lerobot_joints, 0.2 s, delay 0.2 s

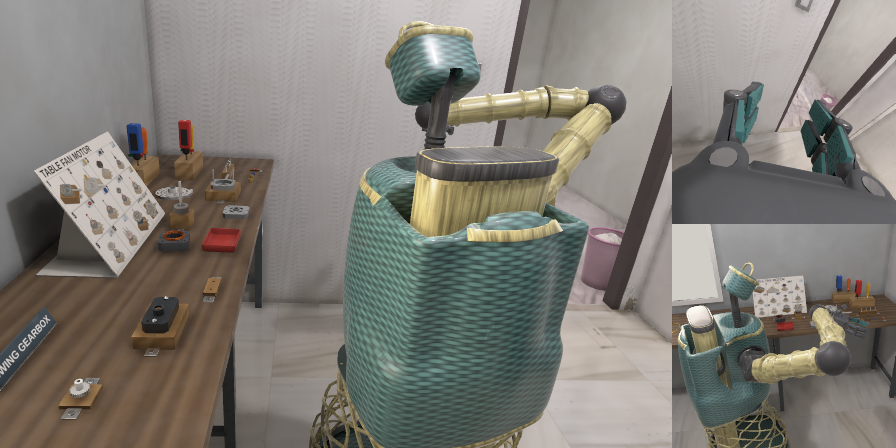R joints 154 57 54 141 57 107 104, 578 -348 1113, 72 -63 -29, -65 -76 4, 62. Torso joints 422. Base. Camera -798 540 1397, 86 -34 -38, -34 -94 6
{"j1.pos": 154.2, "j2.pos": 56.8, "j3.pos": 53.7, "j4.pos": 141.2, "j5.pos": 57.4, "j6.pos": 107.4, "j7.pos": 103.9, "grip.pos": 55, "t1.pos": 422.3, "forward.pos": 0.0, "left.pos": 0.0, "turn_left.pos": 0.0}

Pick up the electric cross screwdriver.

{"j1.pos": 154.2, "j2.pos": 56.6, "j3.pos": 53.8, "j4.pos": 141.1, "j5.pos": 57.6, "j6.pos": 107.5, "j7.pos": 104.0, "grip.pos": 55, "t1.pos": 422.3, "forward.pos": -0.8, "left.pos": 0.0, "turn_left.pos": 12.0}
